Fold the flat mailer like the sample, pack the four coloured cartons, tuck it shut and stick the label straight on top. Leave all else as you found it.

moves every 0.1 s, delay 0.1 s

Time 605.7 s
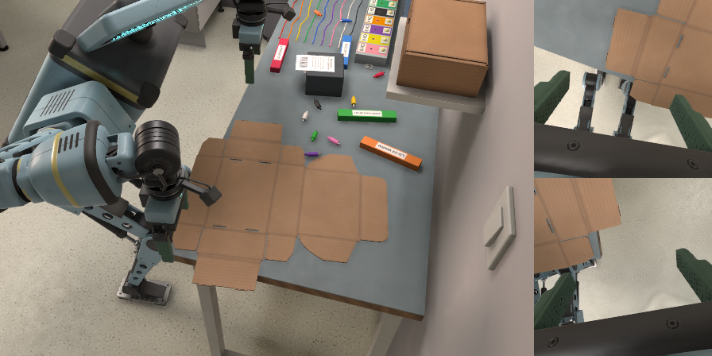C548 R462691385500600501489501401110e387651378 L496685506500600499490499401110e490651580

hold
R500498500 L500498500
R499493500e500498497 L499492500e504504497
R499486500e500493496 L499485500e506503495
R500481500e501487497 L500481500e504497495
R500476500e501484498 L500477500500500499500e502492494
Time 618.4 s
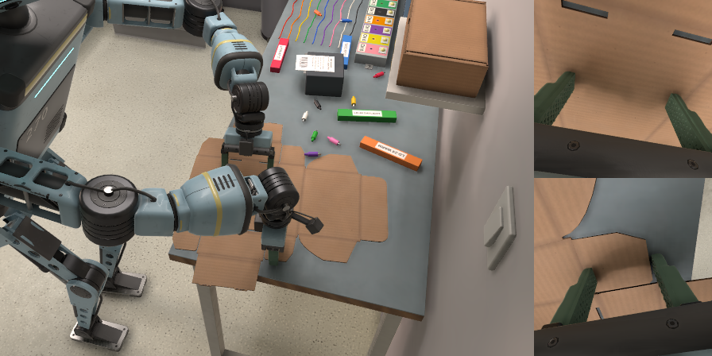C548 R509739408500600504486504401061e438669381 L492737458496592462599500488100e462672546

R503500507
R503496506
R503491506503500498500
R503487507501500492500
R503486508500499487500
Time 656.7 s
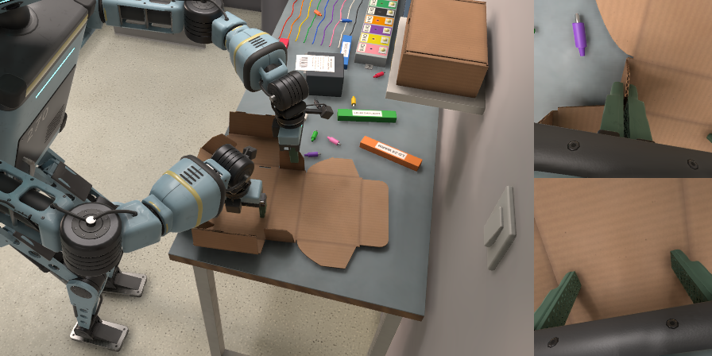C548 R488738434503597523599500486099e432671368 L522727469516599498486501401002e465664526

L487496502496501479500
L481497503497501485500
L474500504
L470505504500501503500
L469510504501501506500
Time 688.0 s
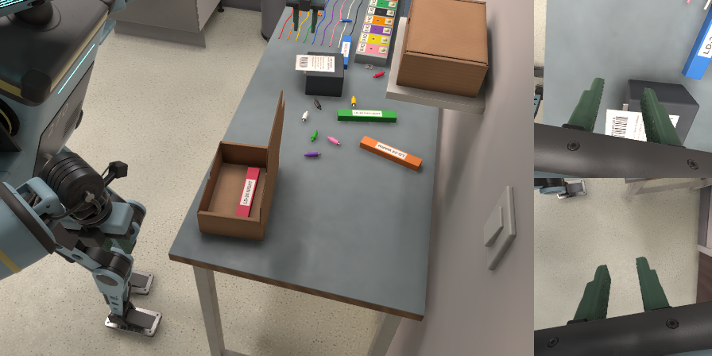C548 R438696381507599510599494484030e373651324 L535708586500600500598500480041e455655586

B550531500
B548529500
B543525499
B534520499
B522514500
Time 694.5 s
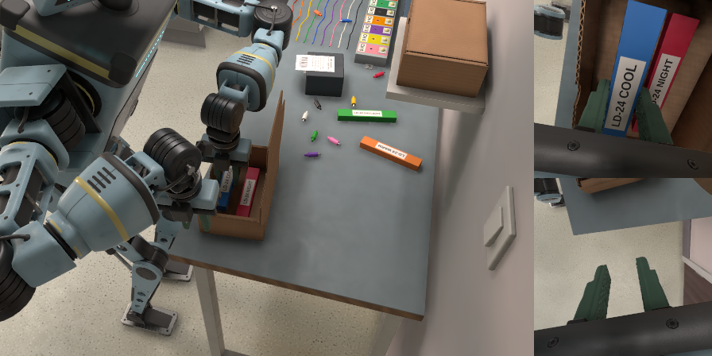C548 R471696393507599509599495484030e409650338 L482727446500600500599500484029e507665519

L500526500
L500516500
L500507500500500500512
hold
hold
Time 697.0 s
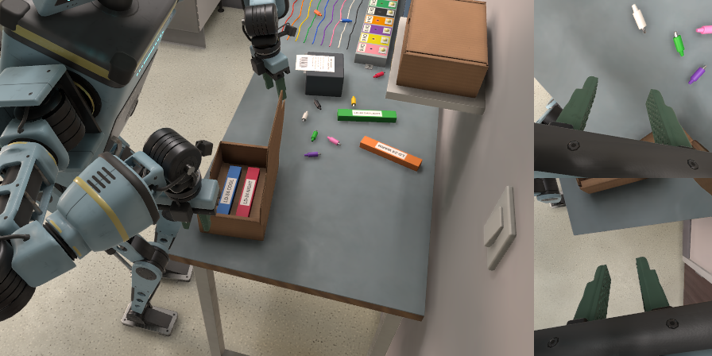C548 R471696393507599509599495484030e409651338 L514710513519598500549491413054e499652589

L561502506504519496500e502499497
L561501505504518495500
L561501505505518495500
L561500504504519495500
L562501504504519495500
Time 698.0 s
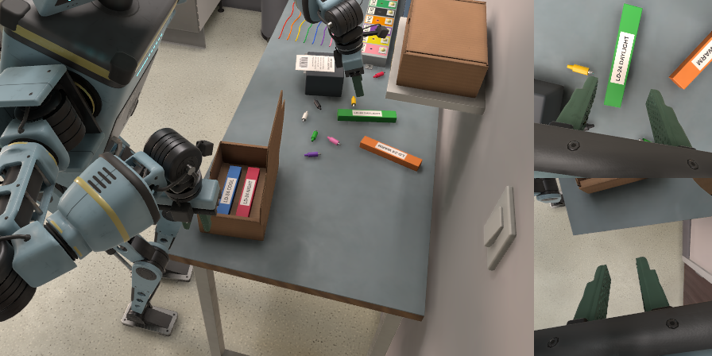C548 R471696393507599509599495484030e409650338 L567710519531595498495500400054e503653581

hold
hold
L500500499
L499500498
hold
hold
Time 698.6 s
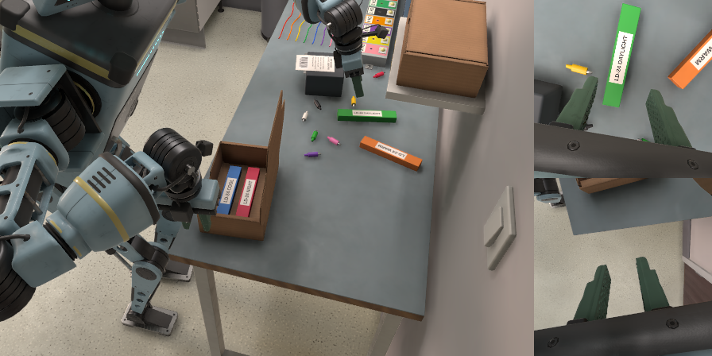C548 R471696393507599509599495484030e409651338 L567710519531595498496500400054e503653581

hold
L509522501
L518543502e506516487
L519547502
L517539502
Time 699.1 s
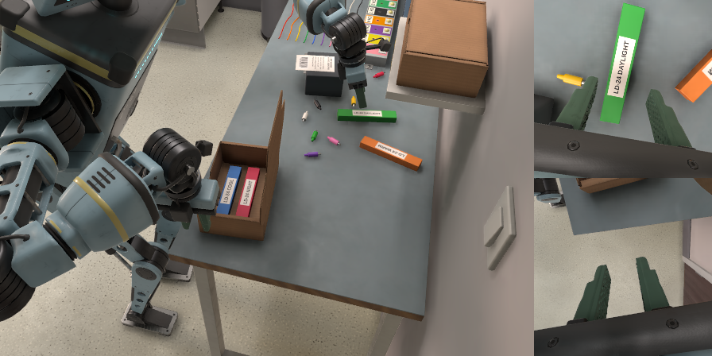C548 R471696393507599509599495484030e409651338 L571722519531595499496500400054e505657578

L513535501
L509528500500500500471
L505517500
hold
hold
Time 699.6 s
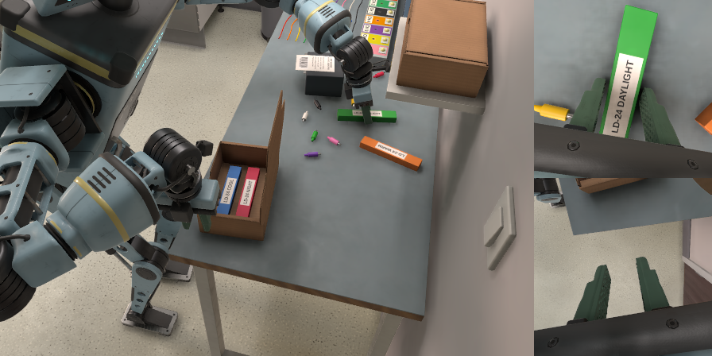C548 R471696393507599509599495484030e409651338 L577737519530595499496500400032e506665572

hold
hold
L499496500
L493476500
L485455501
L477450500500498500500
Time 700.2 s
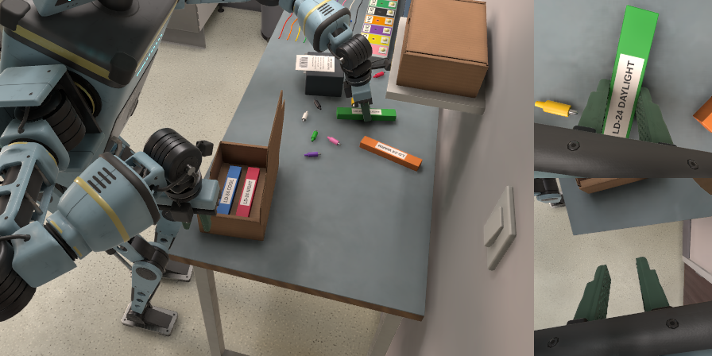C548 R471696393507599509599495484030e409651338 L575733519531595499496500400029e506663574

L470458499500495501500
L460472497500490501500
L451485496500487502500
L444493495500484502500
L441495494499483502500e496494507
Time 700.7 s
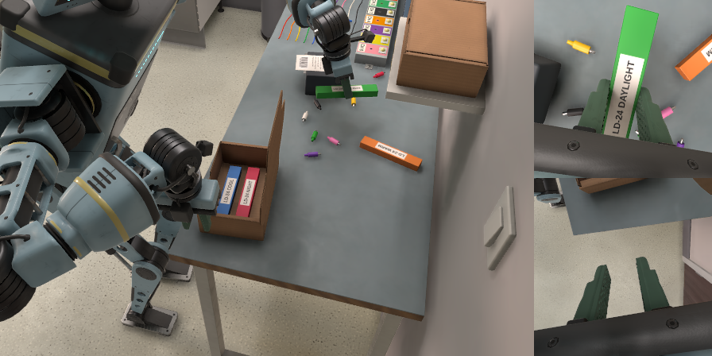C548 R471696393507599509599495484030e409651338 L557713518530595502509499400029e502654583

L440496494499483502500e497494505
L440497494499482502500e500497499
L441497493500482502500
L441497493500483502500
L443496490499483502500
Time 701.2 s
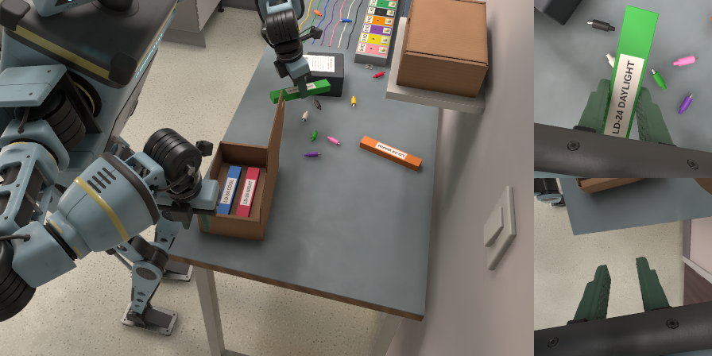C548 R471696393507599509599495484030e409651338 L525711514526596510540498408029e501652585

L445497485499482502500
L450498477500482501500e516499459
L456499469500483500500e517498447
L462500460500483500500e516490438
L468501454500483500500e511488431
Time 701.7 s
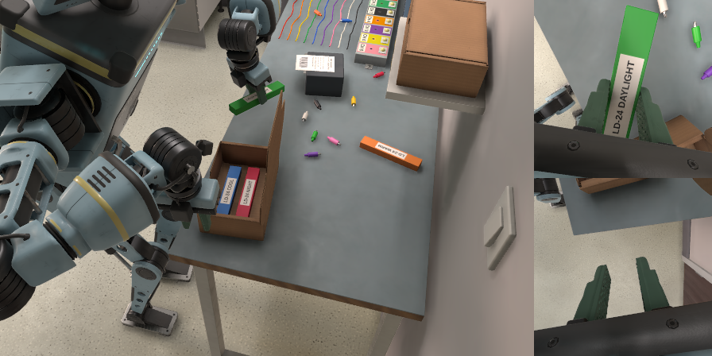C548 R471696393507599509599495484030e409650338 L497709504521596516567498426029e508651568

L476501451501483499500e506495433
L484501449501483499500e499493435
L494503448500483499500e494487443
L503503446500483498500e490493446
L509504445501484498500e488502450
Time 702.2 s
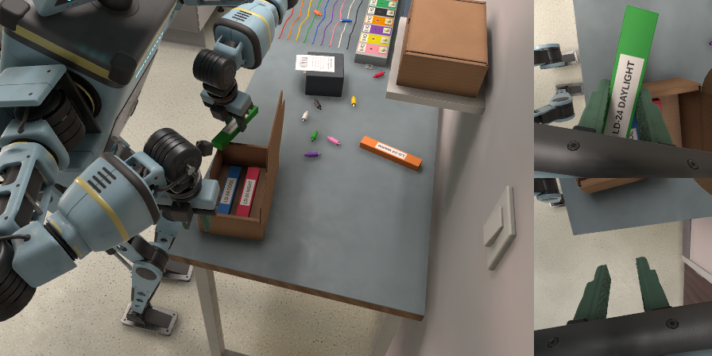C548 R471696393507599509599495484030e409651338 L486710476515596524588498452029e510646532

L513504444501484498500
L514504445500484498500
L513505449500485498500
L509503468500491498500
hold
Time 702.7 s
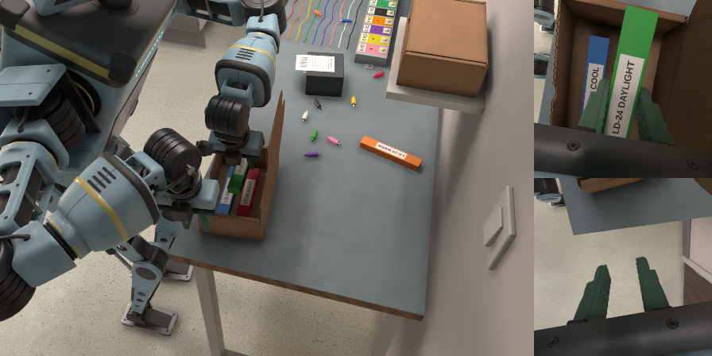C548 R471696393507599509599495484030e409650338 L492712447510595530598496481029e501649505

hold
hold
L500500500500500500500
hold
L500511500
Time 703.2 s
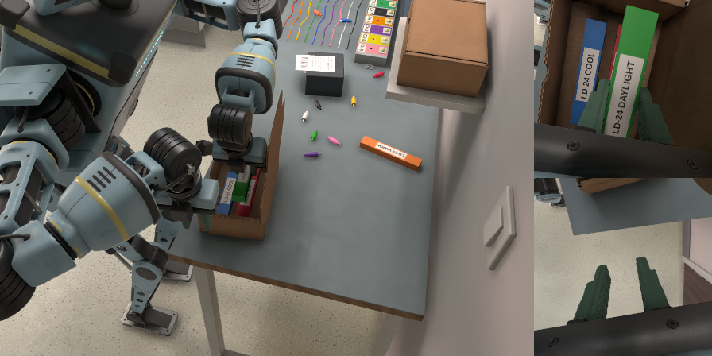C548 R471696393507599509599495484030e409650338 L493713444510595530598495483029e500649503

L500531500
L500541500
L500537500
L500526500
L500513500
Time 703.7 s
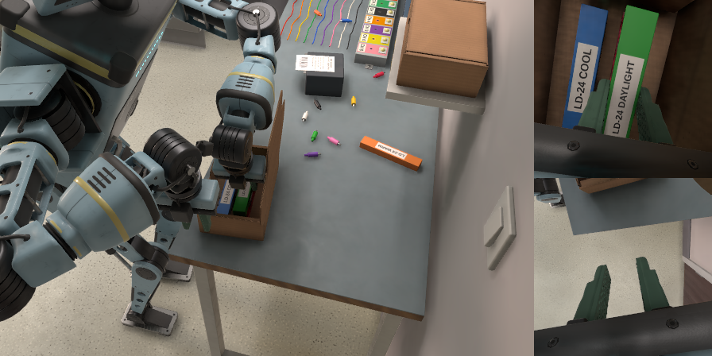C548 R471696393507599509599495484030e409650338 L493728444510595530598495483029e499657501

L500505500499500500512
hold
hold
hold
L500485500
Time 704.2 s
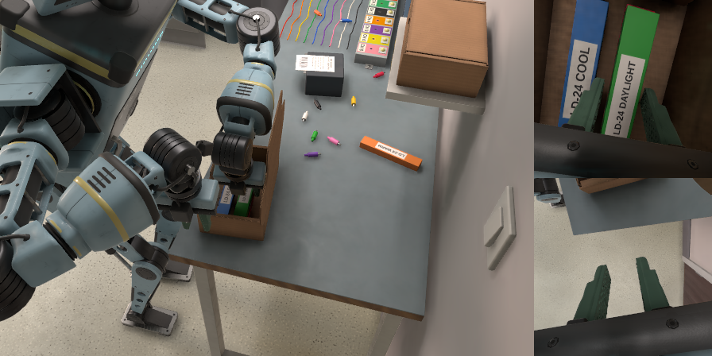C548 R471696393507599509599495484030e409650338 L493731444510595529598495483041e499659501

L500461500
L498452509499498499500
L494462523498495498500
L491477538495492496500
L488488550493490495500
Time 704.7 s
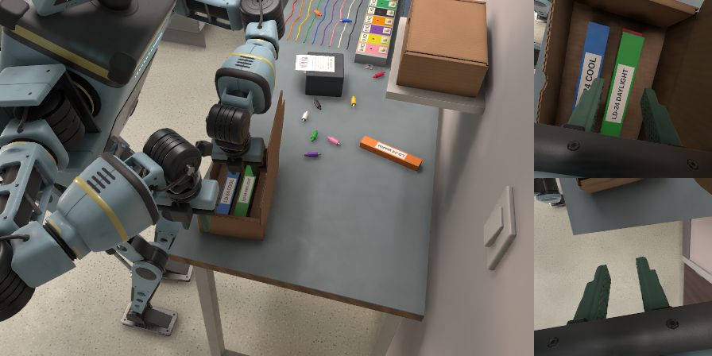C548 R471696393507599509599495484030e409650338 L492714449511595528599492487041e502649507

L487494557493489494500
L487496559493488494500
L492497557492488494513
L501498555492488495500e505492561
L512499555492488495500
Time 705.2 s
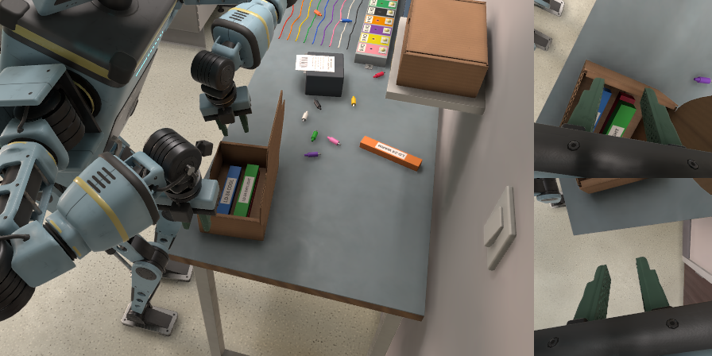C548 R471696393507599510599495484030e409650338 L485710478518597516598480509045e510644536

L522499553491489495500
L529500547491489496500
L535501540491488497500
L541503526491488497500
L548504509490488497500e486508531
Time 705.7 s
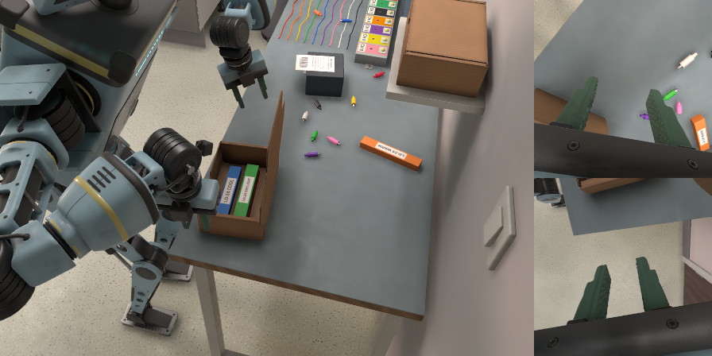C548 R471696393507599509599495484030e409650338 L498710505524597504591476534054e505645576

L553505495490489497500e494507513
L557505486490489497500e500507502
L559505482489488497500e504509493
L559506480489488497500e506510490
L559507480489489498500e508512485
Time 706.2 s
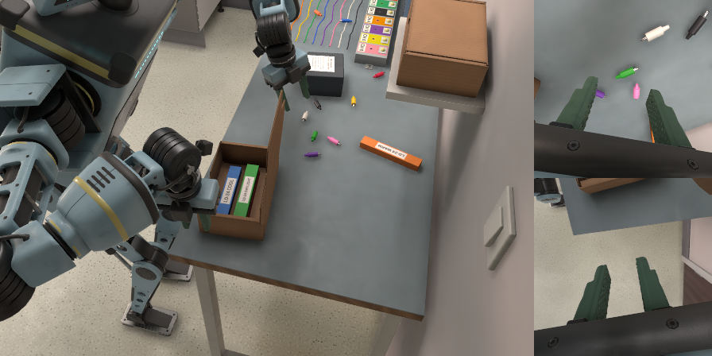C548 R471696393507599509599495484030e409650338 L527712503530595491579481558054e502649583

L560505479488489497500e508511483
L559506479488488497500e509513479
L559505480489488497500e510512474
L559506480489488498500e510513471
L560505479488489497500
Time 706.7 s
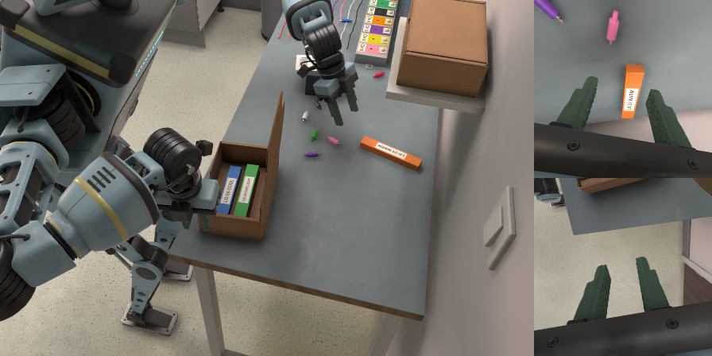C548 R471696393507599509599495484030e409650338 L560716494537591480564491577054e506656573

L545503483491492497500
L521501491496496499500
hold
L499499498499500499500
hold
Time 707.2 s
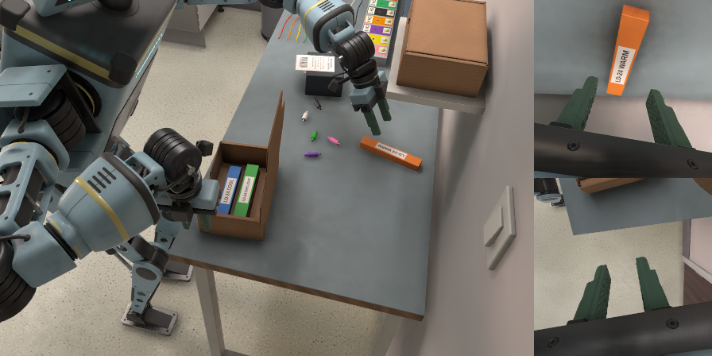C548 R471696393507599509599495484030e409651338 L579717488542587474554500584054e509660563

hold
L505516495
L511531491
L513535490
L513529491
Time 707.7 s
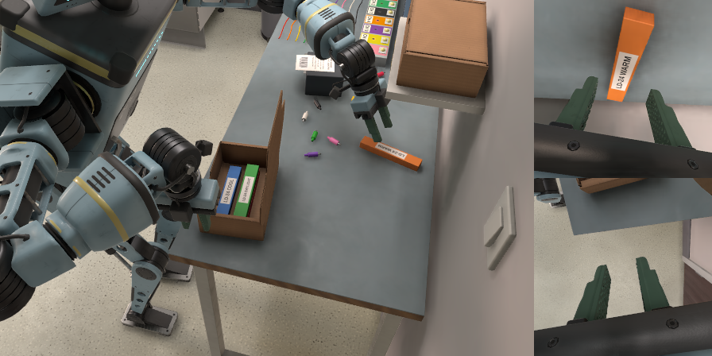C548 R471696393507599509599495484030e409651338 L581724486542587473554500584054e510664559

L511525492
L509520493500500500471
L505511496
L502504499
hold
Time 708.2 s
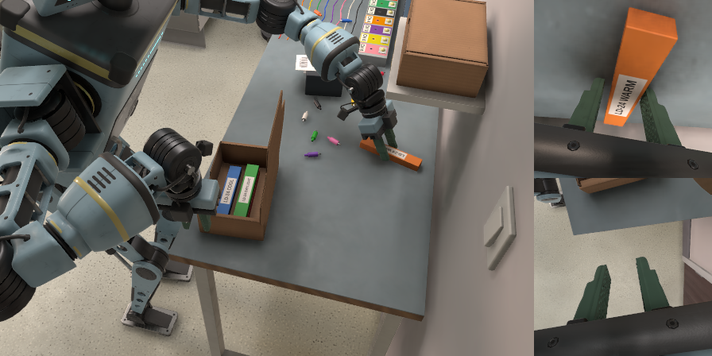C548 R471696393507599509599495484030e409651338 L587736482542587473554500584033e510671549

hold
hold
L498496501
L489478507
L478459514
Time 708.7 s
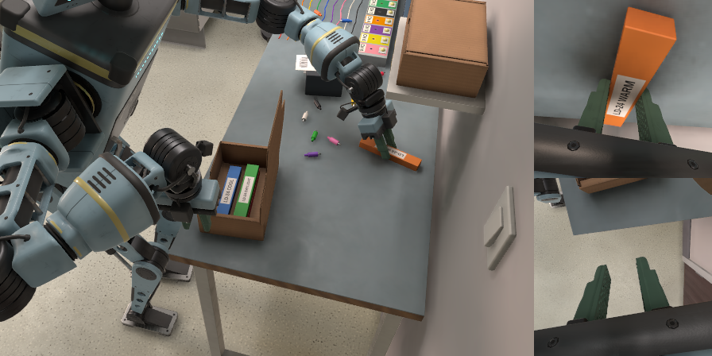C548 R471696393507599509599495484030e409651338 L586735483542587473554500584029e510671549

L467457519500503500500e496472546
L460467521501506501500e492476546
L452479523501509502500
L446489525501512502500
L444492525502513502500
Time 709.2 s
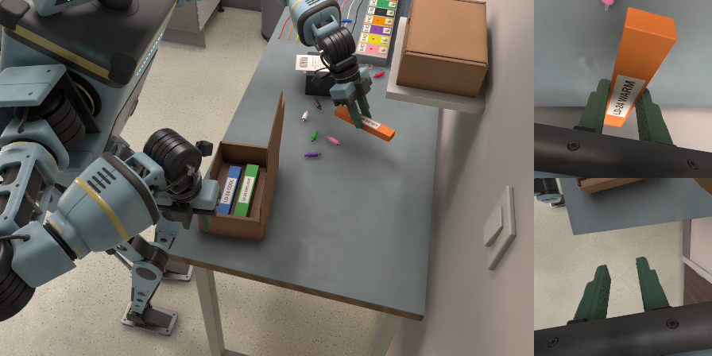C548 R471696393507599510599495484030e409650338 L565717493539587470562499578029e506659573

L442493525502514503500e479492541
L442493525502514502500e476493540
L442493526501514502500e473494539
L442493525501514502500e472496535
L443493524502514502500e471496533
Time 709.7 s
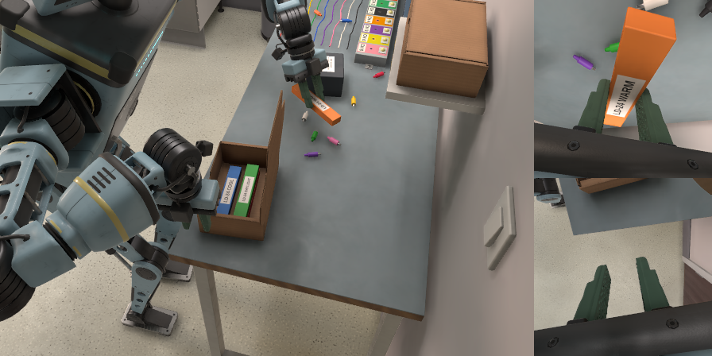C548 R471696393507599509599495484030e409650338 L534713507528589464580499560029e494656596

L444493521502514502500e472496528
L446494515501513502500e475498522
L452495501501514502500e488498511
L459496484501514502500
L467499465500514501500
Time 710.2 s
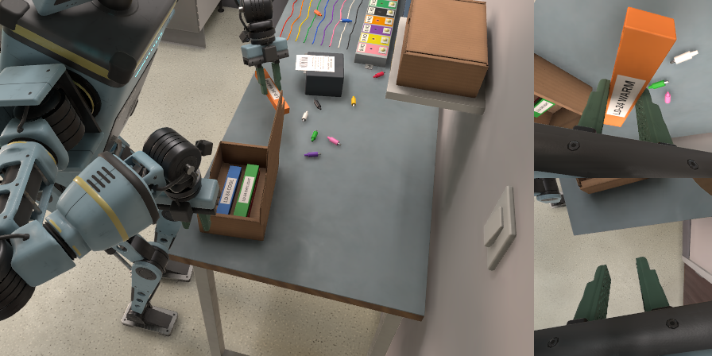C548 R471696393507599509599495484030e409650338 L506710512517590460593500538029e481654609

L473500452499514501500
L476500445499514501500e542500450
L478501443498513500500e539499444
L480502442497513499500e533502440
L481503442497513500500e527506440
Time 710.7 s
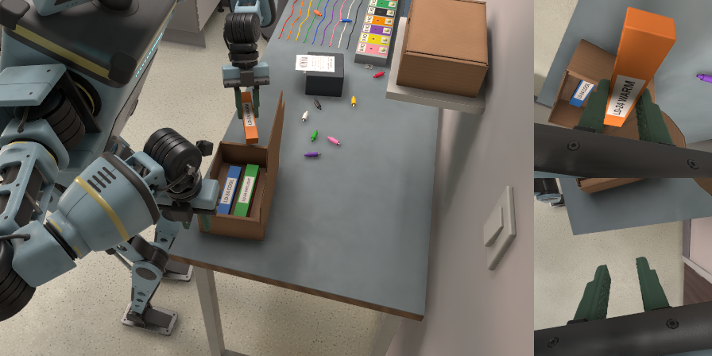C548 R471696393507599509599495484030e409650338 L492710484505590456599501513029e500655587

L483503441497513500500e521508438
L484503441497513499500e516507440
L484503441496513499500e510506441
L485504445496512500500e505507446
L491502466498507500500
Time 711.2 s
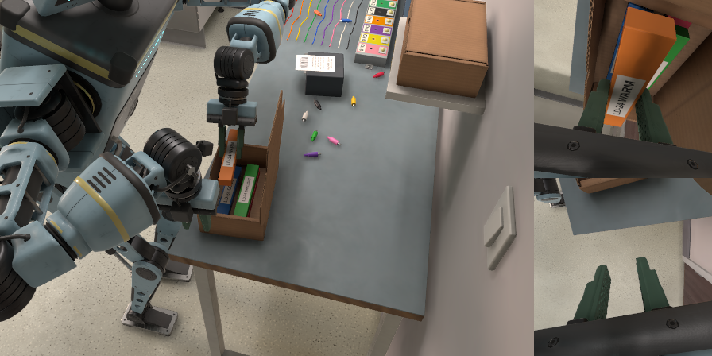C548 R471696393507599509599495484030e409650338 L483712452494587452599500488029e511658553

hold
hold
hold
hold
hold
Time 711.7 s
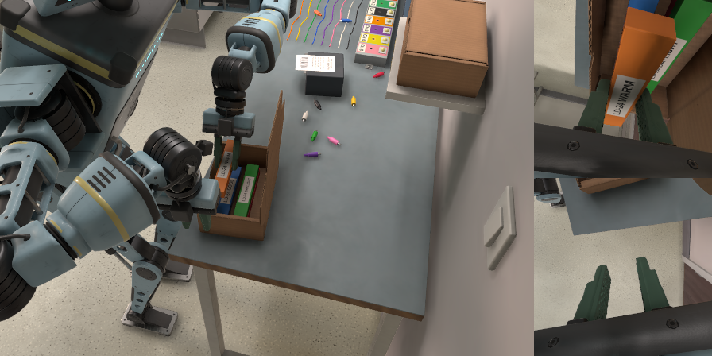C548 R471696393507599509599495484030e409651338 L481712446492587451599500484029e511659545

hold
L501500501
hold
hold
hold
L500520500
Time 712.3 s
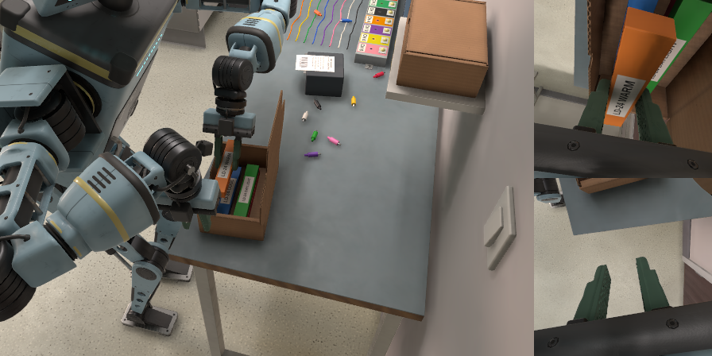C548 R471696393507599509599495484030e409651338 L481712446492587451599500484029e511659545

L500539500
L499542500
L499533501
L500520501
L500508500500501500512
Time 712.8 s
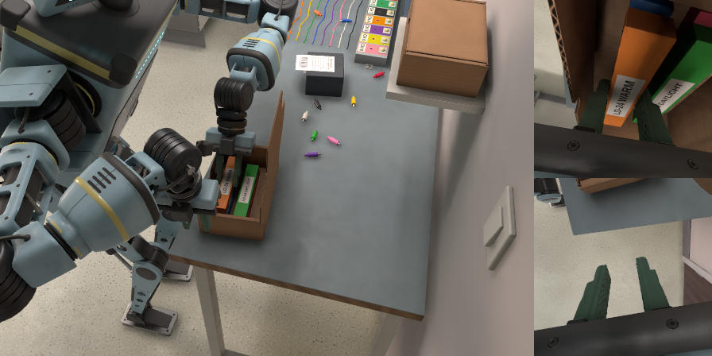C548 R471696393507599509599495484030e409651338 L481729446492587451599500484029e510670545

L500502500
L500501500500500500500
hold
L500497500
L500482500e502486500
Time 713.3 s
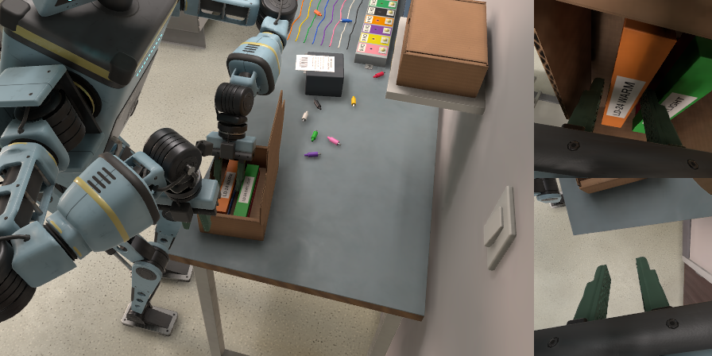C548 R471696393507599509599495484030e409651338 L481731446492587451599500483041e510671545

L500466500e504475500
L500459500e503474500
L500461500e502476500
L500475500
L500493500
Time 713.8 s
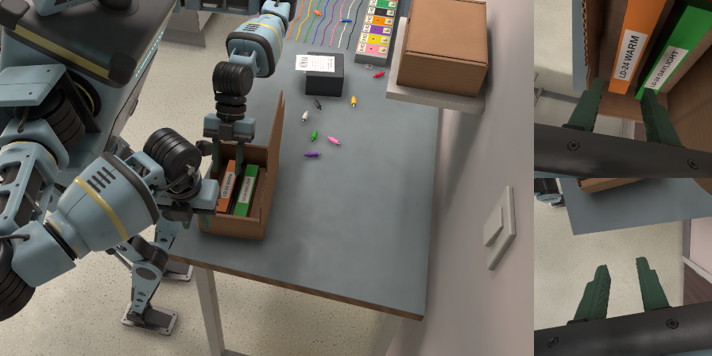C548 R471696393507599509599495484030e409650338 L481714446492587451599500484041e511660546

L500500500
hold
B499500500
B492498500
B479496500
B465493500
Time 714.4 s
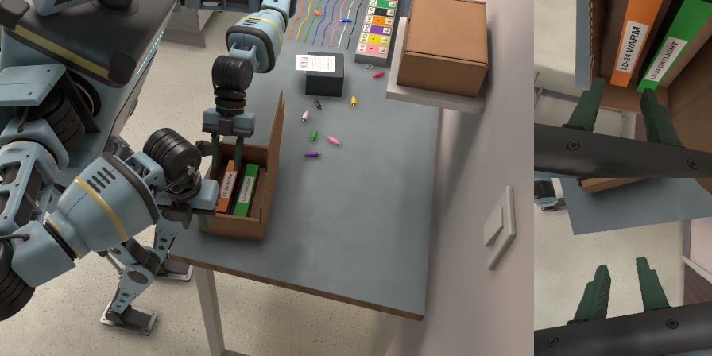C548 R470696393506599509599495484030e407650338 L481712446491587451599500483041e510659546

B453491500
B446490500
B443489500
B445489500
B451491500
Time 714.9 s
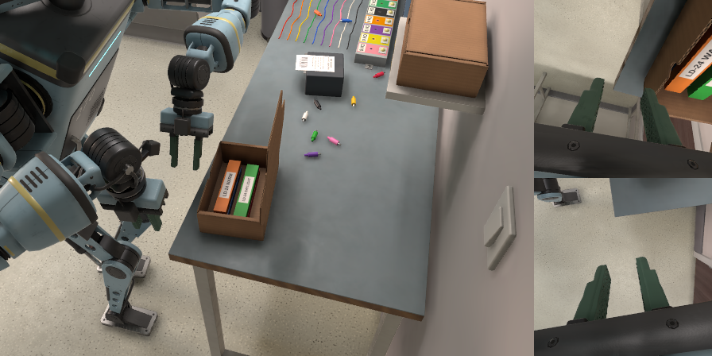C548 R444696393507599509599495484030e382650338 L454712446492587451599500483041e484659546

B459493500
B472495500
B487497500
hold
hold
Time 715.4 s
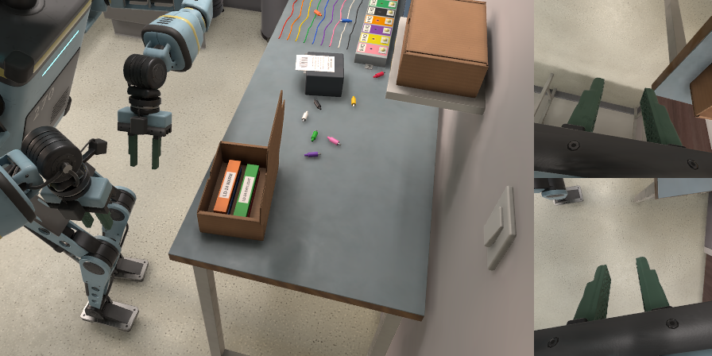C548 R423696393507599509599494484030e362650338 L434712446492587451599500483041e464659546

hold
hold
hold
hold
hold
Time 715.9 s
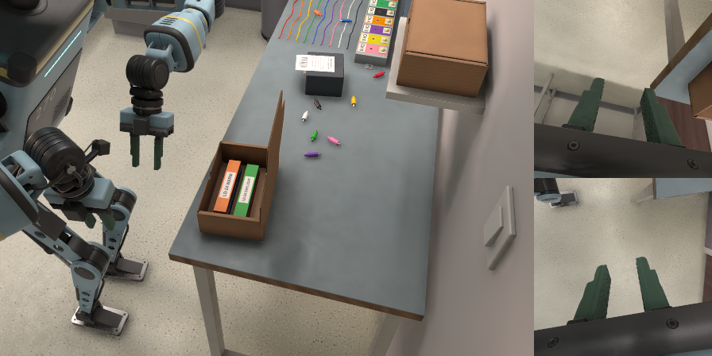C548 R424696393507599509599495484030e362650338 L435712446492587451599500483041e465659546

R525494502500500501500 L522491511503500500500
R550487504501500501500 L543481521506500499500
R561485506501500502500 L553477525507500499500
R561485505501500502500e554487515 L552478526507500500500
R559485504501500501500e551487519 L550477525507500500500
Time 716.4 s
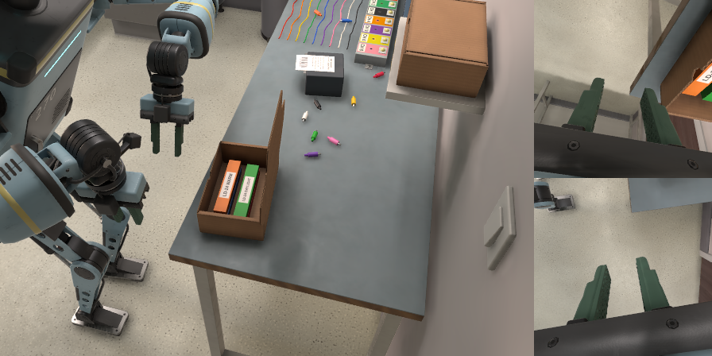C548 R442692395505599510599497484030e379648341 L450706454492590457599500483041e465653553

R558484504501500501500e548489522 L550478525507500499500
R559485505501500501500e548490526 L550478524508500499500
R560485505501500501500e547490531 L551478524508500499500
R559488505501500501500e546492535 L549479524507500499500
R557490506501500501500e543493539 L547480522506500499489
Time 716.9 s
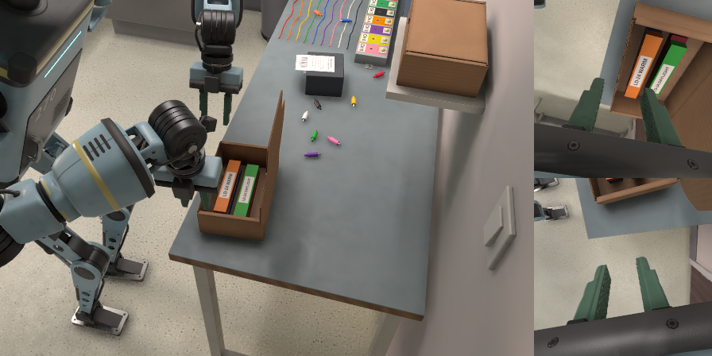C548 R474684398501599513599501484030e406641354 L477693468493595470599502484041e463646559

R552497508 L545483518506500499500
R547504510500500500500 L544486514506500499500
R537507509 L544489511506500499500
R520504505500500500500 L543492508506500499500
L542494506506500498500
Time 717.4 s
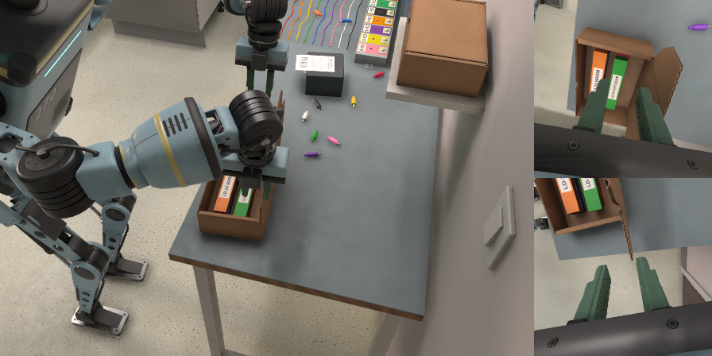C548 R501683403498599515599504485030e427641377 L502685478493598481599504483030e464641552

L533495503504500498500
L516498501502500499500
hold
hold
R500500500
